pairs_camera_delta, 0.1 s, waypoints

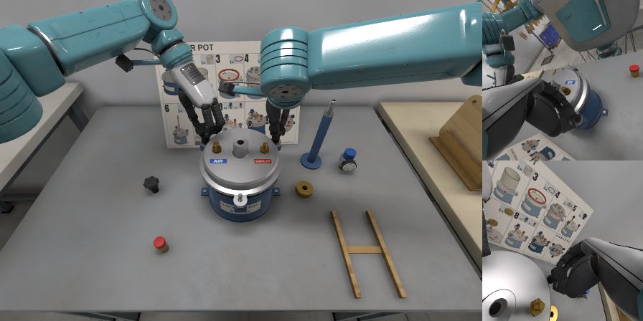R 79 -76 500, -1 64 77, 36 -71 60, 26, tips 10 26 123, 22 67 125, 4 69 125. L -86 -76 500, 1 64 76, -79 -47 40, 26, tips 15 -25 124, 24 -67 125, 5 -67 125. Base. Head 0 50. Camera 1278, 0 -64 -77

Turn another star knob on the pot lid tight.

R: position x=+3 y=+0 z=+0 rotation rx=+0.0 ry=+4.9 rz=+5.6 grip=-14 thumb thumb_x=+13 thumb_y=+38 thumb_z=-17 index index_x=-2 index_y=-24 index_z=-10 middle middle_x=+1 middle_y=-15 middle_z=-5 | L: position x=+0 y=-1 z=+0 rotation rx=+0.1 ry=+0.1 rz=+0.1 grip=-15 thumb thumb_x=+0 thumb_y=-38 thumb_z=-16 index index_x=-4 index_y=+28 index_z=-12 middle middle_x=+0 middle_y=+14 middle_z=-5 | base forward=+0 left=+0 turn_left=+0.0 | head pan=+0.2 tilt=-0.4
